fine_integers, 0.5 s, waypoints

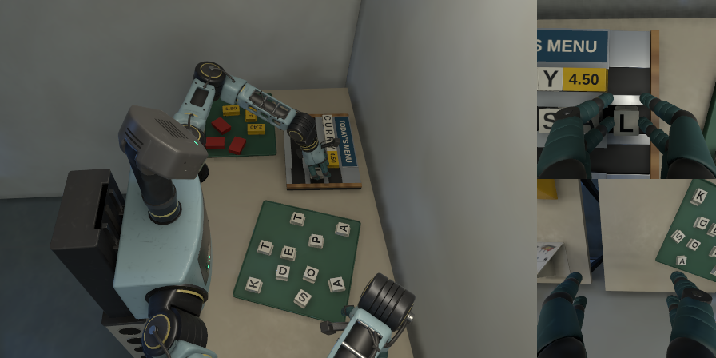R 427 -262 302, 0 0 -100, 0 100 0, 112, tips 19 -66 131, 19 66 131, -19 66 131, -19 -66 131. L 477 373 46, 37 -2 -93, -5 -100 0, 33, tips 19 25 131, 19 -25 131, -19 -23 131, -19 23 131. Base. Camera 225 -491 1162, 5 60 -80, 100 -8 0
42701,-26165,30186,0,-31394,25,11170,1857,-6589,13114,1857,6575,13119,-1857,6573,13120,-1857,-6573,13120,47655,37308,4579,30690,-814,5976,3303,1857,2463,13141,1857,-2460,13107,-1857,-2334,13084,-1857,2305,13107,0,0,0

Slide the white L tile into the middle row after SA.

42677,-26225,30180,3,-31401,45,11170,1857,-6583,13116,1857,6567,13122,-1857,6567,13122,-1857,-6567,13122,47594,37292,3919,30670,-949,5994,3315,1857,2472,13137,1857,-2479,13101,-1857,-738,12482,-1857,710,12507,4,3,1
